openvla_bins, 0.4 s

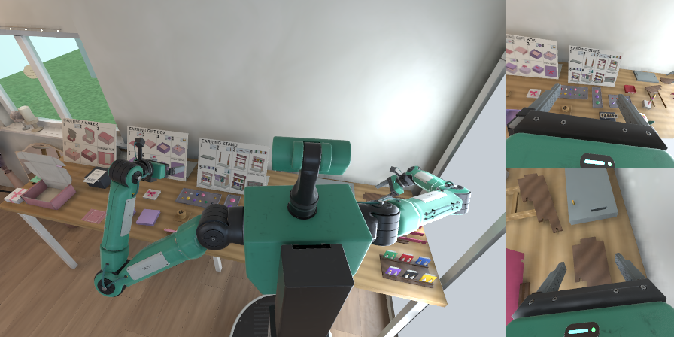R 715 138 1428, -59 51 63, 23 -64 73, 96. L -321 -12 956, 28 -12 95, 95 20 -25, 110. Base. Camera 1096, -2 -76 -65

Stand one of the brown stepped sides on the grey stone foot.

124 145 142 128 129 129 223 128 128 128 128 128 128 255 128 128 128
